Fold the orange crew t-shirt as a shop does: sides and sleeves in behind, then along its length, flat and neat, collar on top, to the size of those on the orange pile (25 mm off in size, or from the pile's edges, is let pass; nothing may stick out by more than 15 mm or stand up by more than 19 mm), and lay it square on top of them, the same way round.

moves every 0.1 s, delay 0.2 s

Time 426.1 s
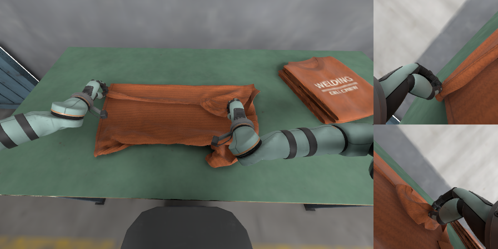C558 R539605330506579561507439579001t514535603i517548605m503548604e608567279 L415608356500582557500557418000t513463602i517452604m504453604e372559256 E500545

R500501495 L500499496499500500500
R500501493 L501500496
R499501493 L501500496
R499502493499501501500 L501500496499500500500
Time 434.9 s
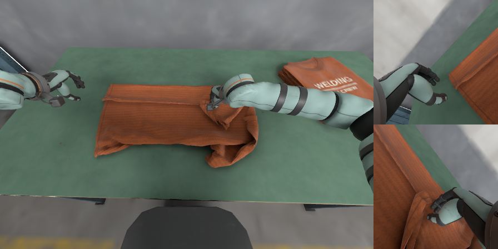C558 R526611342499600505483495598012t512528604i518552605m503552605e599561288 L411585333500596526500526404032t512483604i518438605m503438605e368529241 E500545

R488499495
R489498495
R489498495
R489499494
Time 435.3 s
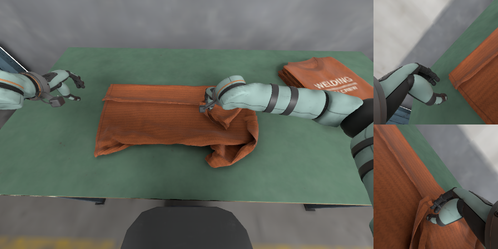C558 R520611340499600504483495598013t512527604i518552605m503552605e595562290 L411585333500596526500526404032t512483604i518438605m503438605e368529241 E500545

R488499493
R488499493
R488499493
R487499493
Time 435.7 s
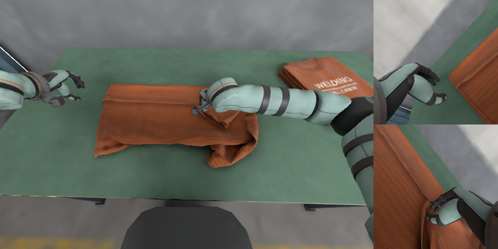C558 R515611338499600504483495598013t512527604i518552605m503552605e591563292 L411585333500596526500526404032t512483604i518438605m503438605e368529241 E500545

R488499493
R489499493
R489499492
R490499493
